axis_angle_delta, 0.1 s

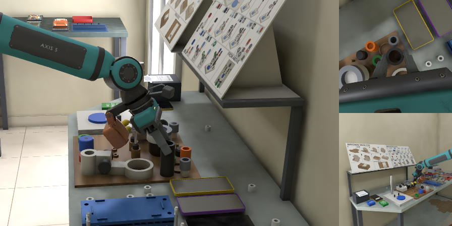R 657 -171 89, 44 -30 -85, -56 -83 0, 36. Camera 51 -1216 637, 47 81 -35, 87 -49 4

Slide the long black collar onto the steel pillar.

position: 0.0 0.1 1.2; rotation: 0.04 0.13 0.99 0.5; gripper: 2.7
